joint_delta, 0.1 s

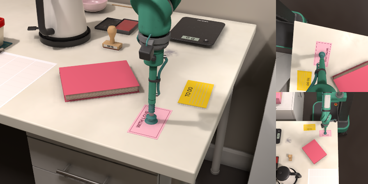R joints -86 27 30 84 -12 46 54, 93 549 740, 0 0 -100, -34 94 0, 0. Torso joints 510. Camera -624 291 1300, 78 32 -53, 39 -92 1

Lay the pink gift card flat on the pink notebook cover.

R500498499501499503498500
